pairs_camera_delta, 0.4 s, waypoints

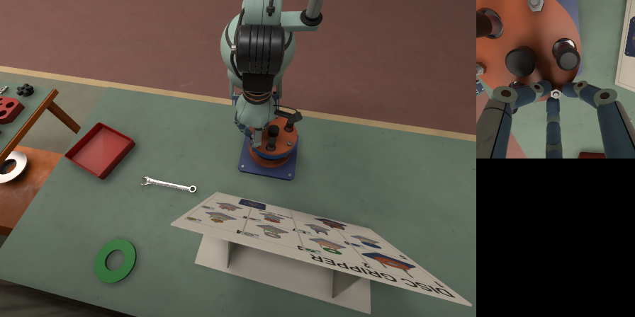R 43 -61 594, 3 48 88, -80 54 -27, 16, tips 0 -15 146, 11 12 146, -15 5 146. Base. Camera 614, -2 -48 -88

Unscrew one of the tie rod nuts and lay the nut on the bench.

position x=+0 y=-1 z=-2 rotation rx=-0.1 ry=-3.1 rz=-5.7 grip=+8 thumb thumb_x=+0 thumb_y=-4 thumb_z=+1 index index_x=+3 index_y=+1 index_z=+1 middle middle_x=-3 middle_y=+2 middle_z=+1 | base forward=+0 left=+0 turn_left=+0.0
